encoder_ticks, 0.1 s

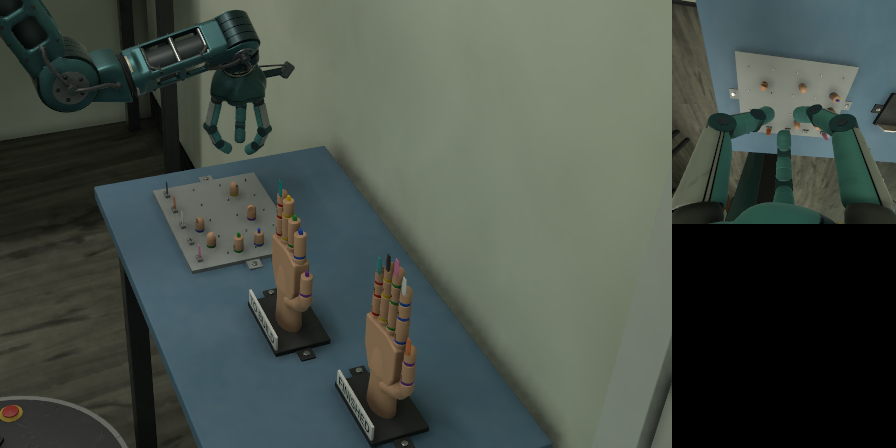R joints -40 19 83 35 -84 117, 376 328 144, 0 -1 -100, 26 -97 1, 27, tips 0 -22 152, 19 11 152, -19 11 152. Torso joints 811. Base. Camera 905 -1133 1088, -19 79 -58, 96 27 5
1595,2266,2991,2452,1088,3376,27,0,-22,152,19,11,152,-19,11,152,811,0,0,2048

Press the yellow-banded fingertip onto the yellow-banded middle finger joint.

1560,2281,2878,2465,1174,3323,27,0,-22,152,19,11,152,-19,10,151,811,0,0,2048
